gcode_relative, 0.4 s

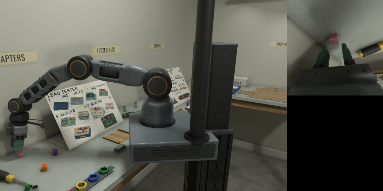R 687 -64 59, 17 13 -98, -58 81 0, 38. Base. Camera 184 841 540, -8 -96 -28, -100 8 -1

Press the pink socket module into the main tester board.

G91 G1 X0.5 Y0.1 Z-5.6
